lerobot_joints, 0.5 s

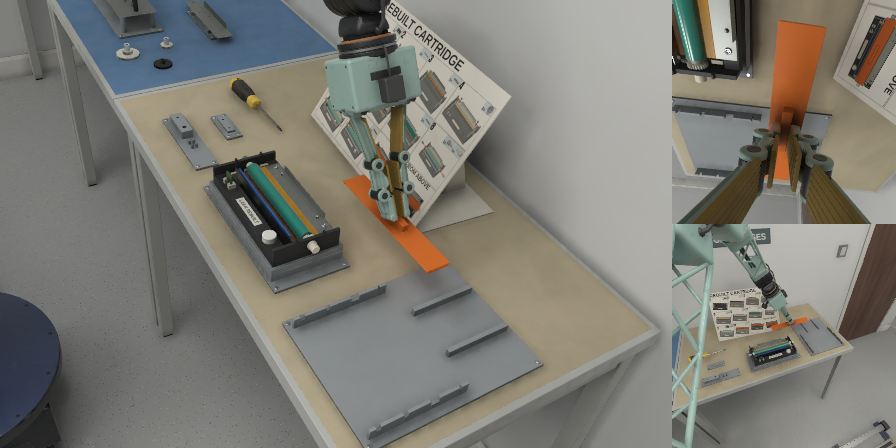R joints 30 40 93 -40 38 -89, 753 -570 124, 2 -47 -88, 100 0 3, 10. Torso joints 15. Base. Camera 197 -1220 818, 43 62 -66, 86 -50 8
{"j1.pos": 29.8, "j2.pos": 39.6, "j3.pos": 93.2, "j4.pos": -40.2, "j5.pos": 38.2, "j6.pos": -88.9, "grip.pos": 6, "t1.pos": 14.5, "forward.pos": 0.0, "left.pos": 0.0, "turn_left.pos": 0.0}

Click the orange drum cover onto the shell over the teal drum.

{"j1.pos": 25.2, "j2.pos": 31.6, "j3.pos": 110.3, "j4.pos": -45.9, "j5.pos": 35.0, "j6.pos": -77.5, "grip.pos": 0, "t1.pos": 14.5, "forward.pos": 0.0, "left.pos": 0.0, "turn_left.pos": 0.0}
